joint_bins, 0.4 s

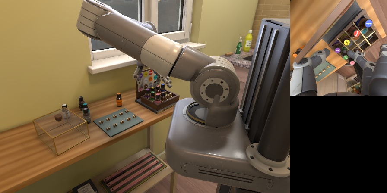R joints 1 67 -81 107 42 88 43, 350 -429 125, -3 -1 -100, -99 -14 3, 51, tips 0 -38 176, 30 118 163, 0 36 177, -30 119 162. Torso joints 816. Base. Camera 117 515 543, 23 -86 -45, -97 -25 -1

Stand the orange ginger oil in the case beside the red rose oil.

96 141 120 121 127 146 176 88 128 128 128 128 130 126 128 128 128 128 129 127 129 128 128 128
